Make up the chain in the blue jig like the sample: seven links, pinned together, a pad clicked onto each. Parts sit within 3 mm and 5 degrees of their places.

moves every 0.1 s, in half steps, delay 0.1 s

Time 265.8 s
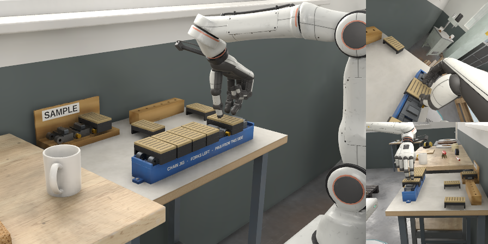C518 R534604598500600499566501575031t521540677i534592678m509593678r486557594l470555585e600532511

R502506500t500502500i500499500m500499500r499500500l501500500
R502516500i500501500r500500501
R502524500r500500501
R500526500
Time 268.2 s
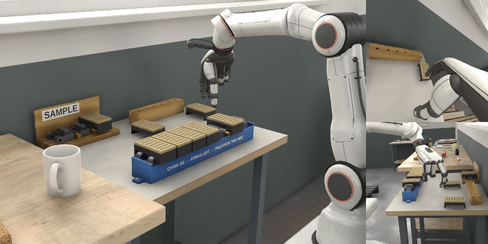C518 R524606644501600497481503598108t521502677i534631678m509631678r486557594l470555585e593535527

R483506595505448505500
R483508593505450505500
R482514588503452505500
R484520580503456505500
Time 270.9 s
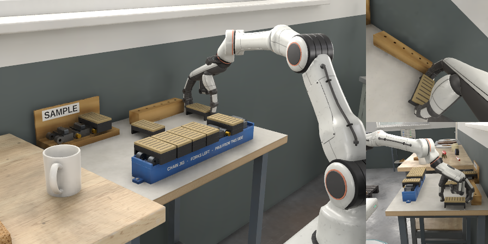C518 R518623674500600500430500572101t521506677i534628678m509628678r486557594l470555585e585552559

Rt499500500i500496500m500501500
Rt500506500i500499500m500498500r500500499
Rt501519500i499494500m500492499r500500496l500501497
Rt502531498i499488500m500486498l501500496
R500498498t502533498i499484500m500484498r500500496l501501496
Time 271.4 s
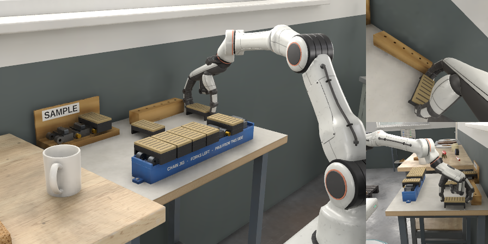C518 R518623674500600500430500572098t521508676i534627678m509627678r486557593l470555584e585552559

Rt502534497i499483500m500482498r500500496l501501496
Ri499482500r500500496l501501496
Rr500501496l500501497
Ri499483500r500501496l500501497
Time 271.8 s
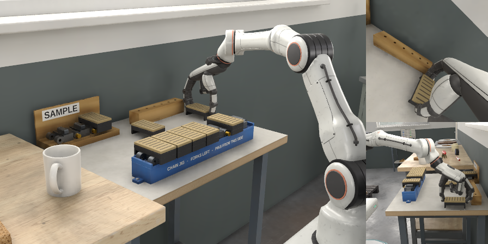C518 R518623674500600500430500572096t522509677i534626678m509627678r486557587l470556579e585552559

R500494498
R501474496r500501496l500501497
R504452491
R516432463500498500500r499501497l500501497
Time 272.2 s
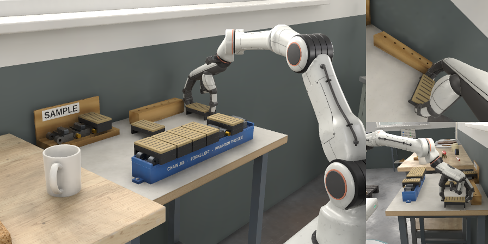C518 R518620673500600500430500572096t522509677i534626678m509626678r486558582l470558574e586551558

R529426433
R542436405500498500500m499482498r499502499l500501499
R547456392500496500500
R548466386498496500500
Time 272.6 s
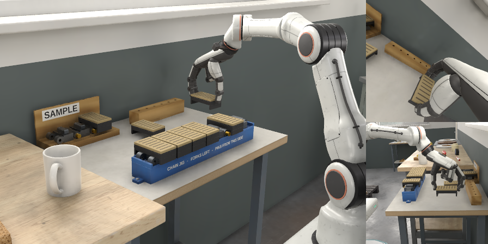C518 R525607658499600501429499571096t522509677i534626678m509626678r486560580l469559572e594539539

R550464384498496500500r500502499
R550464384496496499500
R550466386497496497500
R548466388497496497500
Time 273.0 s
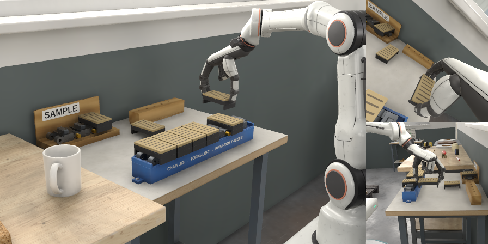C518 R534601636498600501428498569096t522509677i534626678m509626678r486561580l469560572e601533521

R546470393497496497500
R538494414
R528520439
R514538466494498499500
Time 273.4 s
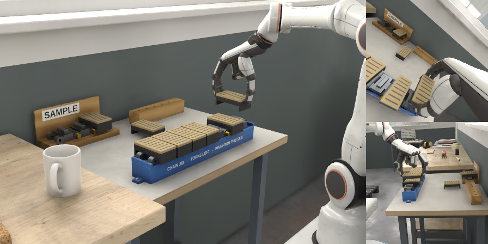C518 R543596614499600502426498568096t522509677i534626678m509626678r486561579l469560572e610532499

R505540489
R502528500
hold
hold
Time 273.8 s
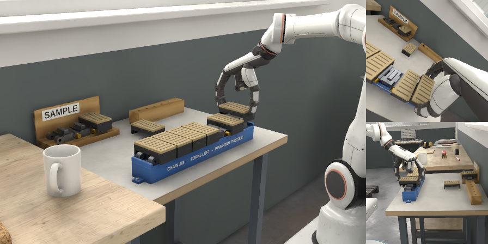C518 R545604610499600500426500567096t522509677i534626678m509626678r486561579l469560572e611532496

hold
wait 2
Rt500534497
hold
hold
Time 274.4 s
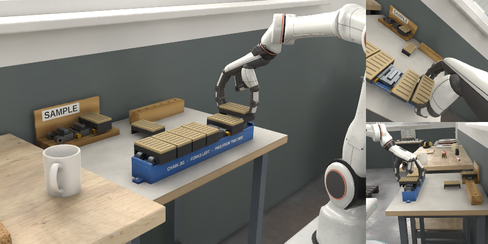C518 R545604610499600499426500567096t521509677i534626678m509626678r486561579l469560572e611532496

R502512502
R501524504500498500500
R502528502
R502524500
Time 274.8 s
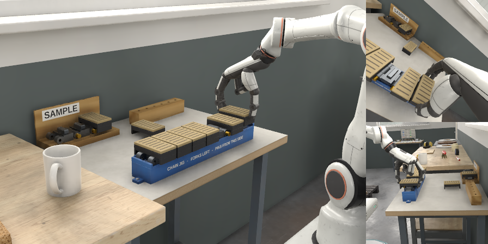C518 R545608610500600499425500566096t521509677i534626678m509626678r486561579l469560572e611532498

hold
R500504498
hold
hold
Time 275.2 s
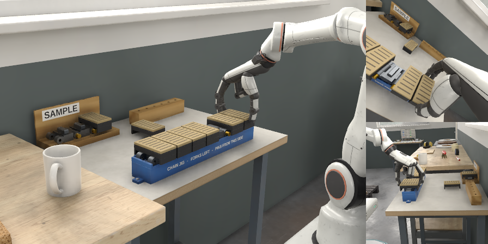C518 R545610610499600499425500566096t520509677i534626678m509626678r486561579l469560572e611532498

Rt502525499i499487500m500487499
Rt501509500i500496500m500495500
Rt500499500i500501500m500501500
Rt500499500i500501500m500501500
Rt500499500i500502500m500502500
Rt500498500i500502500m500502500
Rt500494500i500506500m500505500r500499502l500499502
Rt501494500i500505500r500500505l500500504
Rt501496500i500501500m500502500r500499506l500499505
Ri500499500r500495506l501497508
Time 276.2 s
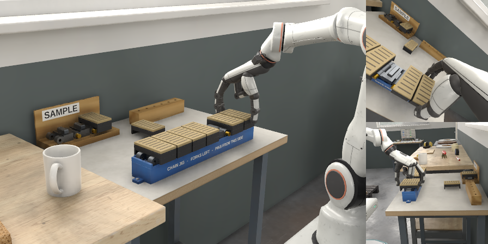C518 R545610610500600499425500566110t521501677i534633678m509633678r486561582l468559574e611532497

R500496500r500496506
R500478500r500499506l501499503
R500462500t500503500i500497500m500497500r500500506l501499503
R502468500t500509500i500492500m500492500r500500504
